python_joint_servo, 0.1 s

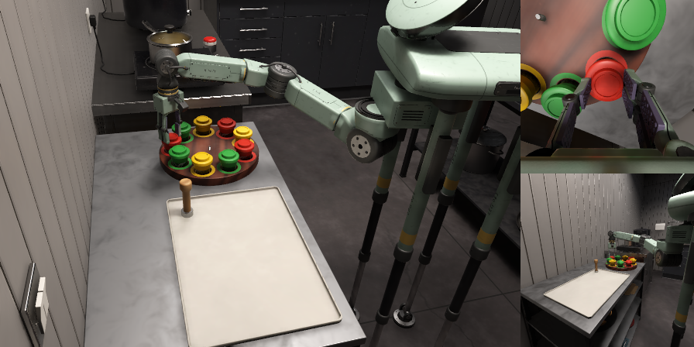R joints 50 101 -85 62 -83 99 -122, 835 -200 896, 1 0 -100, 71 71 1, 45. Torso joints 584. Base. Camera 626 1120 1657, -6 -82 -57, -100 4 5
arm.servo_j([0.867, 1.767, -1.480, 1.075, -1.441, 1.736, -2.129])
arm.gripper.move(0.045)
torso.move(0.584)
base.move(0.000, 0.000, 0.000)

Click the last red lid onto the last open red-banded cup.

arm.gripper.move(0.039)
